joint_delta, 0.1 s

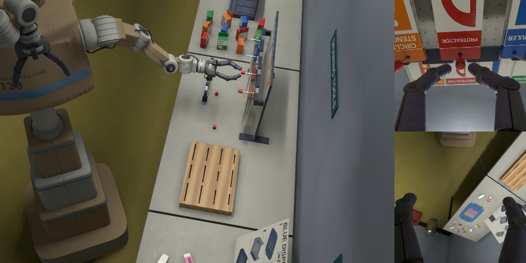R joints 155 -18 -124 50 62 107 -153, 253 49 702, 9 0 -100, 0 100 0, 126, tips 0 -74 146, 0 74 147. L joints -41 29 30 57 41 19 -21, 56 837 264, 50 87 3, -87 50 0, 24, tips 0 20 146, 0 -21 147. Torso joints 742. Base. Camera 1220 87 1729, -51 26 -82, 36 93 7

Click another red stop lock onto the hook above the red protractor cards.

L510508501483494505502499t500500500i500501500 B500500500
